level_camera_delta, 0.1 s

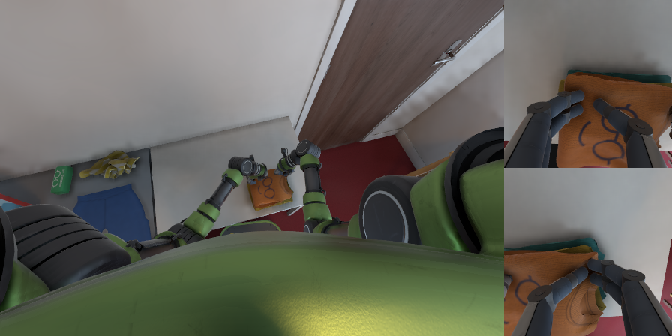R 159 923 336, 0 100 2, 97 0 26, 0, tips 0 -9 144, 12 8 145, -12 9 145. L 25 920 298, 0 100 -1, 97 0 25, 13, tips 0 16 146, 12 -14 147, -12 -14 146. Base. Camera 990, 0 93 37, 100 0 0

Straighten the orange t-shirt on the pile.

R500501501500500500503t500498501i500501501m500501500 L497501498500500500501t500499499i500499500m500500500 B500500500
